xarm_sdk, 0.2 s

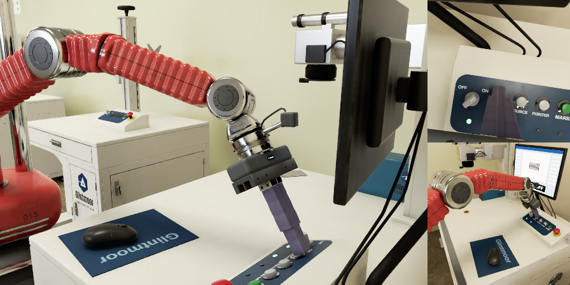R 859 319 81, 54 5 -84, 9 -100 0, 0. Camera 1183 -173 393, -72 66 -23, 68 74 0
arm.set_servo_cartesian([858.5, 318.7, 80.6, -180.0, -32.9, 5.0])
arm.set_gripper_position(0)

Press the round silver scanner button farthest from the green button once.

arm.set_servo_cartesian([852.8, 317.8, 94.1, -180.0, -32.9, 5.0])
arm.set_gripper_position(266)
